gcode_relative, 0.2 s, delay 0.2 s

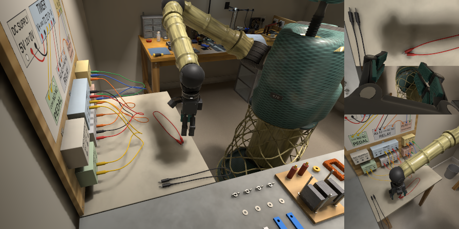R 670 -163 124, 1 0 -100, -69 -72 0, 78. Base. Camera 1171 255 676, -56 -57 -61, -73 69 3

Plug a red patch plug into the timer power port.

G91 G1 X-1.1 Y-15.5 Z3.0 A0.0 B-0.1 C16.3 S78.5
